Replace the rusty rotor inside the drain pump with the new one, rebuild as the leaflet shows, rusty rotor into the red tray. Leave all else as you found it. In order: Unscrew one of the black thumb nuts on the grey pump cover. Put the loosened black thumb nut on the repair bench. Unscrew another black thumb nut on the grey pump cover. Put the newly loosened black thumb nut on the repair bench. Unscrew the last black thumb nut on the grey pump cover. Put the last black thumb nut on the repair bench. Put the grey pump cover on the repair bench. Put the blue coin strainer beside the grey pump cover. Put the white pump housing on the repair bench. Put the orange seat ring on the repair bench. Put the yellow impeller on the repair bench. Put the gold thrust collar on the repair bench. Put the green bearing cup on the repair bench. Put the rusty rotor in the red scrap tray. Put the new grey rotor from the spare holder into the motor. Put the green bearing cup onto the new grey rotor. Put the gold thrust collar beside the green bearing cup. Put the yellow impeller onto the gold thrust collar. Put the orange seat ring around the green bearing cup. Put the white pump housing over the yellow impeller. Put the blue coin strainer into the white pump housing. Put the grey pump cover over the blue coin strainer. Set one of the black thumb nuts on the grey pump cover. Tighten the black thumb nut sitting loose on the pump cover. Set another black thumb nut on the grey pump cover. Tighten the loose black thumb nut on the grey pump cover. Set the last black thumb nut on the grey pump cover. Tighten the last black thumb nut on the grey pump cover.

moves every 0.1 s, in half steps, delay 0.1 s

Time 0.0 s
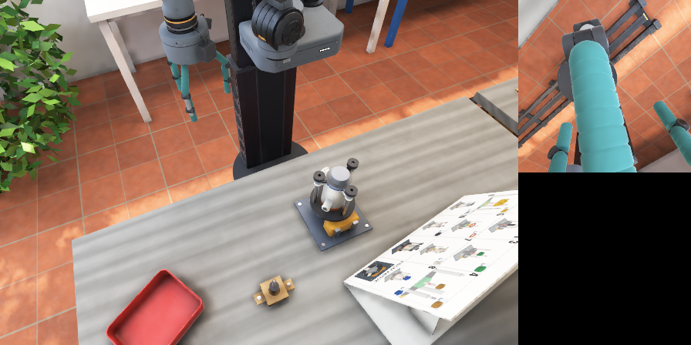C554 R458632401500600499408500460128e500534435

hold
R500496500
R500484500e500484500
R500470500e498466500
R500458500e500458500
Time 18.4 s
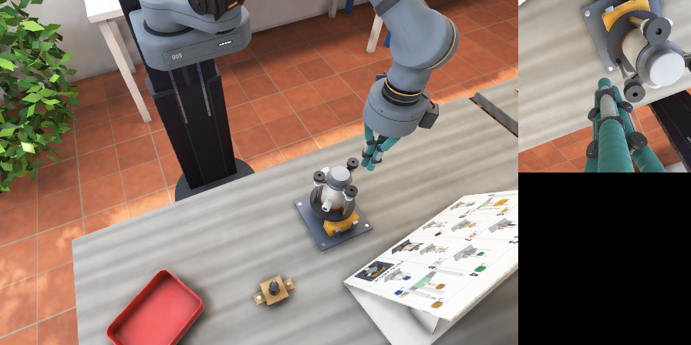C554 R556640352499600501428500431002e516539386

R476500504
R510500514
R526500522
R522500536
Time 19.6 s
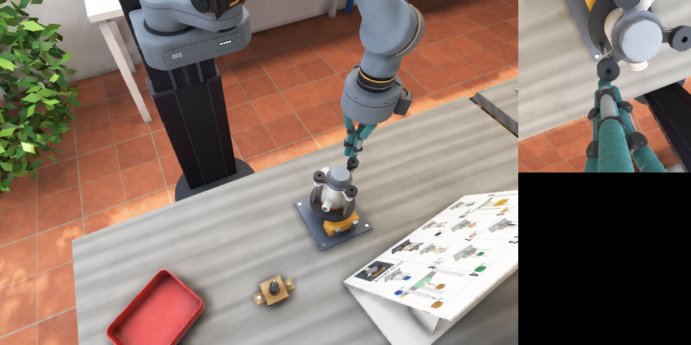C554 R547640364500600500428500431002e511529393

R484500464
R498502476
hold
hold
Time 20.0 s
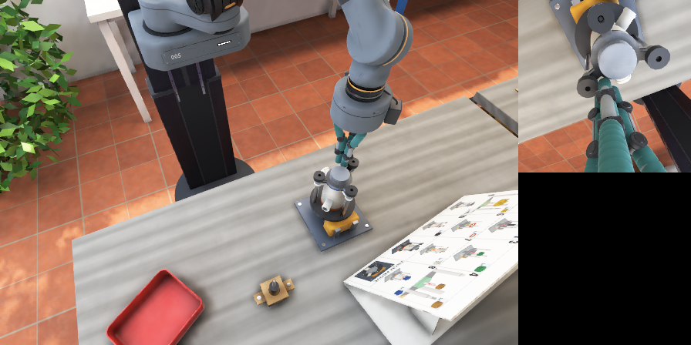C554 R543640358500600501427500431002e510530390

hold
R500498520e502494520
R502498536
R530498542
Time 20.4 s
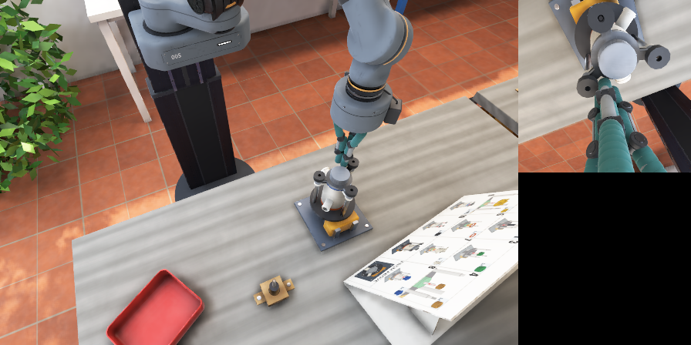C554 R543640361500600500427500431002e510528394

R560500525
R572502483
R564502443
R523502426
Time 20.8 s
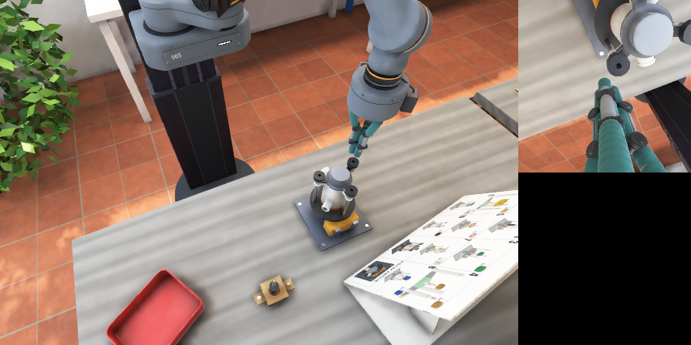C554 R556640362499600500428499431002e518536392

R483500428
R462498458
R462498492
R492500512
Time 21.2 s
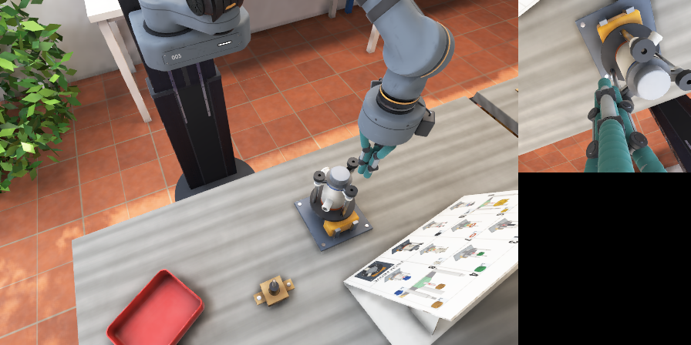C554 R552640351500600501427501431002e514537386

R520500518
R526500530
R516502542
R494500546
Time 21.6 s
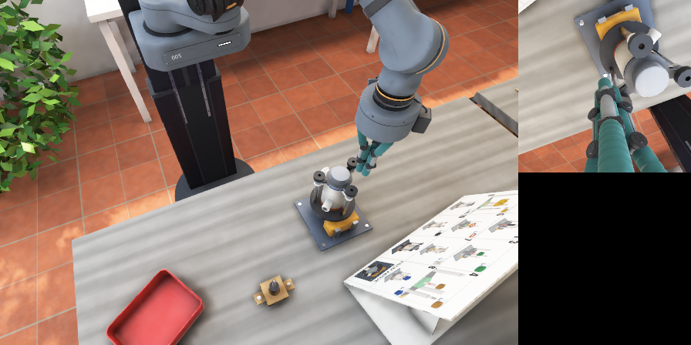C554 R555640354500600499428500431002e516536390

R474500540
R466500530
R468500522
R462500512
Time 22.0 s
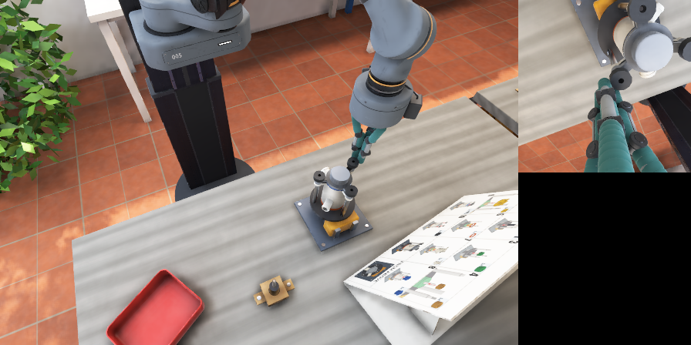C554 R552640362501600500428501431002e514531394

R456500494
R464500474
R476500466
R490500488
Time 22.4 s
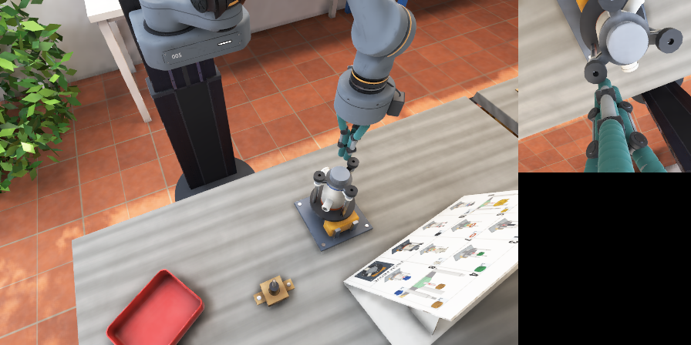C554 R544639362500600501427500431002e510529392

R502500522
R532498538
R560498527
R572500485
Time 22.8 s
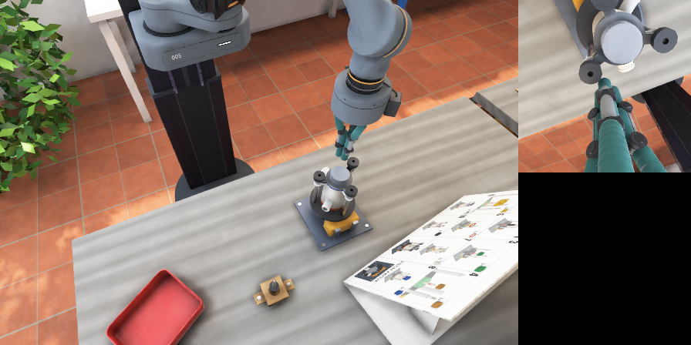C554 R550639366500600500428500431002e514530396

R564502443
R523502422
R483502426
R462498460
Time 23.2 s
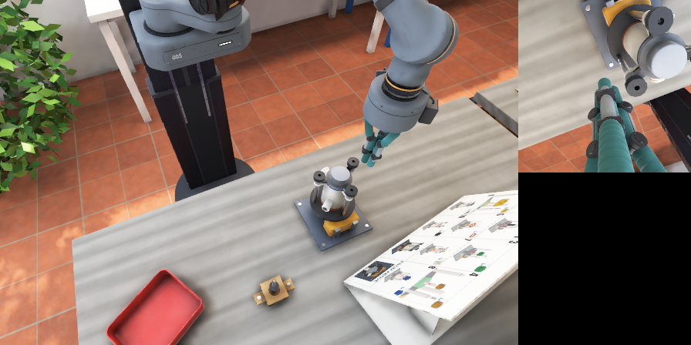C554 R557640354499600501427499431002e516539387

R462498494
R492498512
R522500516
R526500530
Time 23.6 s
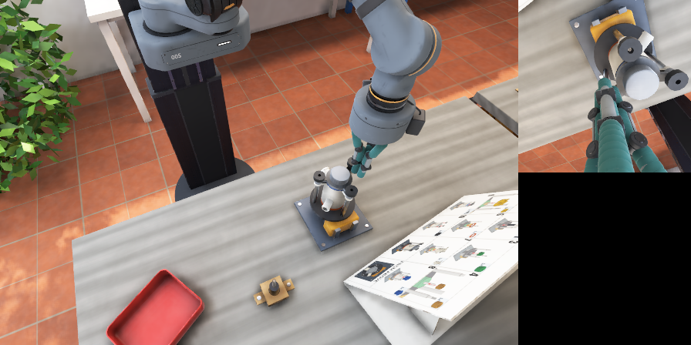C554 R553639352500600500428500431002e515537387

R514500540
R494500544
R476500540
R466500530
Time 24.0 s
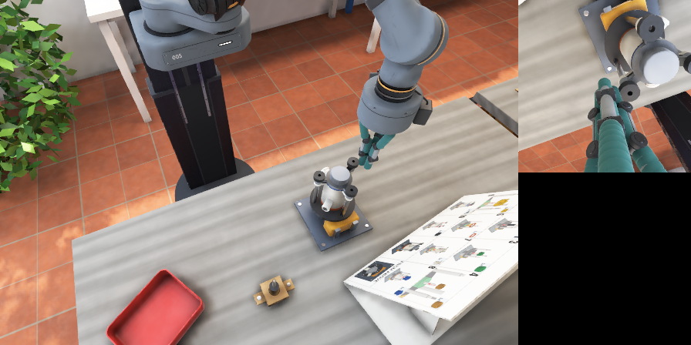C554 R555639359501600499428500431002e515533392

R466500524
R464502510
R460500494
R466500474
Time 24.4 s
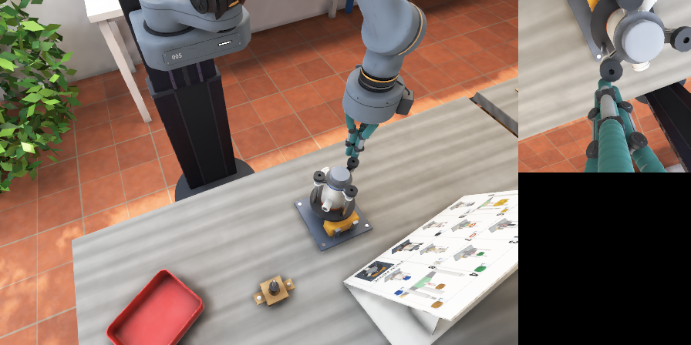C554 R547639364500600500428500431002e511529394

R478500462
R490502474
R496500494
R496488502
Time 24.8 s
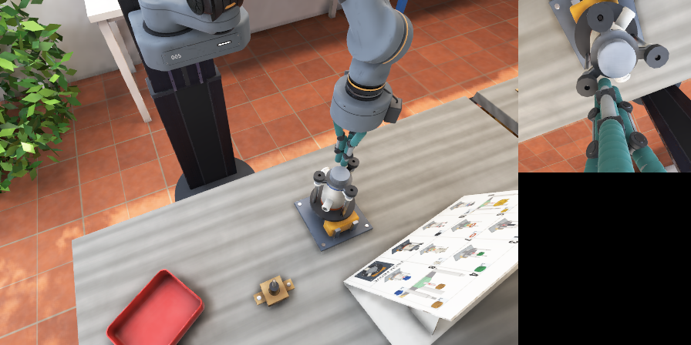C554 R543639359500600500427500431002e509529391

R498478502500502500500
R504478498500514500500e500496512
R514482494500526500518
R528490490500532500500
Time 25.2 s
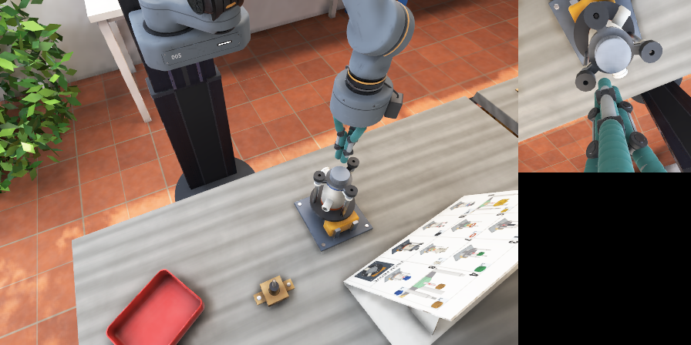C554 R543635359500600500423500437002e509528393

R534498488500534500500
R522504490500534500500
R508504496500530500517
R502502500498518500500
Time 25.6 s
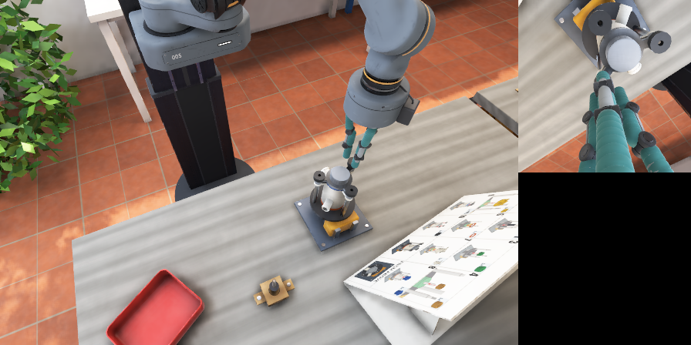C554 R549635357500600501409500458021e512531392

hold
hold
R498502498500500500500
R498510500
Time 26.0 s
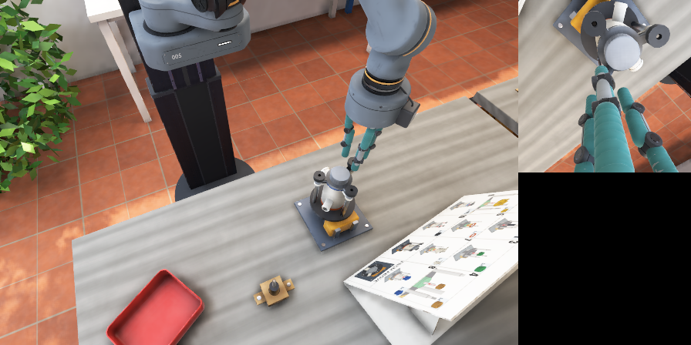C554 R549635357500600500407500463032e512531392

R500516500
R500516500
R500514500
hold
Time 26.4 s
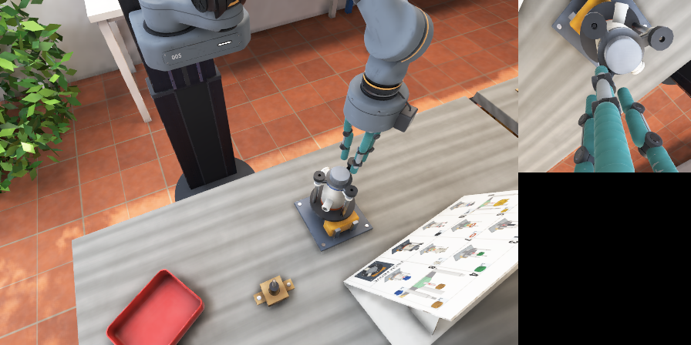C554 R549638357500600500407500463032e513533391

hold
hold
R500500500500500500482
hold
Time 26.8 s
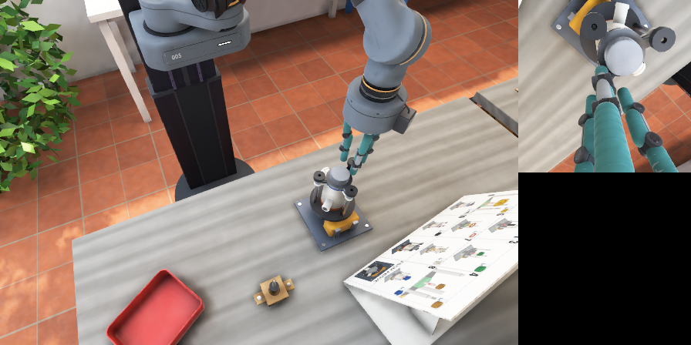C554 R549639357500600500407500463032e513533391

hold
hold
hold
hold
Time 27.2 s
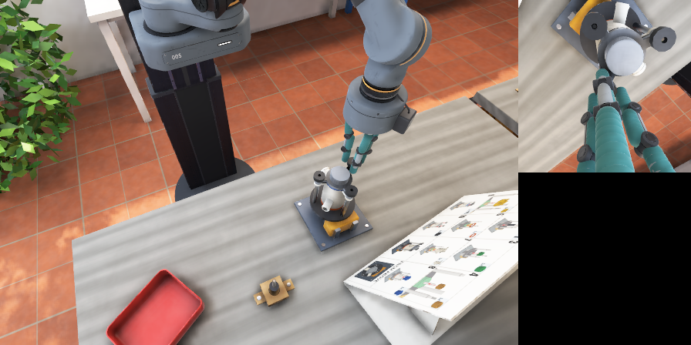C554 R549639357500600500407500463024e513533391

hold
hold
R500500500500478500500
R500500500500436500500
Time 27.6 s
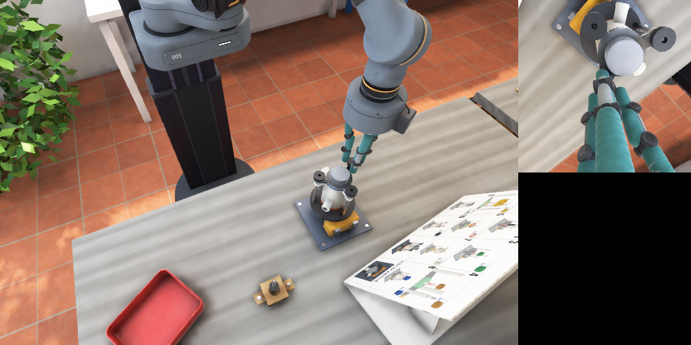C554 R549639357500600500410500457024e513533391

R500500500500408500500
R500500500502402500500
R500498500502424500500
R500496500500464500500
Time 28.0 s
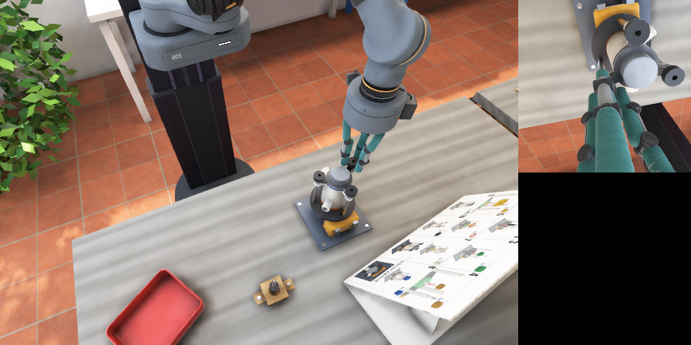C554 R549639357500600500455500411024e512532390

R500496500
hold
R500498500500500500500
hold
R500500500
